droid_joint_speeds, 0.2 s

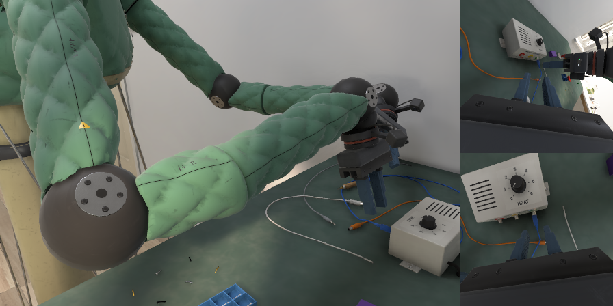R joints 14 51 -28 113 -147 97 91, 650 -441 873, 17 -26 -95, -84 -54 0, 30. L joints 40 -2 -48 67 90 -72 148, 744 -318 909, -33 -85 -41, -78 0 62, 26. Torso joints 834. Camera 303 -1031 1252, 11 92 -37, 99 -14 -6

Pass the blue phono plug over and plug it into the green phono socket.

[0.21, 0.19, -0.20, 0.18, 0.22, 0.09, 0.22, 0.72, 0.00, 0.00, 0.00, 0.00, 0.00, 0.00, 0.00, 0.77, -0.002]
